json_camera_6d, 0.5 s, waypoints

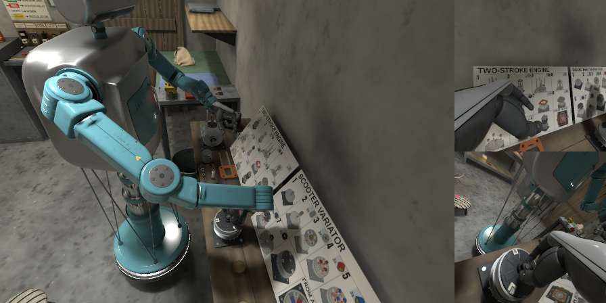R 6 229 833, -6 75 66, -64 -53 55, 9, tips 15 30 124, 16 63 125, 6 43 74. L 4 -88 1017, 10 99 -10, -98 8 -18, 15, tips 15 -26 124, 15 -69 125, 6 -44 74. Base. Camera 836, 6 -75 -66
{"right": {"position": [0.006, 0.229, 0.833], "rotation": [-0.764, 0.390, -0.514, -0.643, -0.532, 0.551], "gripper": 0.009, "thumb": [0.015, 0.030, 0.124], "index": [0.016, 0.063, 0.125], "middle": [0.006, 0.043, 0.074]}, "left": {"position": [0.004, -0.088, 1.017], "rotation": [0.167, -0.114, -0.979, -0.981, 0.085, -0.177], "gripper": 0.015, "thumb": [0.015, -0.026, 0.124], "index": [0.015, -0.069, 0.125], "middle": [0.006, -0.044, 0.074]}, "base": [0.000, 0.000, 0.000]}

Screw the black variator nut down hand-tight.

{"right": {"position": [0.005, 0.230, 0.832], "rotation": [-0.946, -0.255, 0.202, 0.320, -0.613, 0.722], "gripper": 0.000, "thumb": [0.017, 0.047, 0.119], "index": [0.018, 0.049, 0.120], "middle": [0.006, 0.044, 0.069]}, "left": {"position": [0.004, -0.088, 1.017], "rotation": [0.167, -0.113, -0.980, -0.981, 0.085, -0.177], "gripper": 0.015, "thumb": [0.015, -0.026, 0.124], "index": [0.015, -0.068, 0.125], "middle": [0.006, -0.043, 0.073]}, "base": [0.000, 0.000, 0.000]}
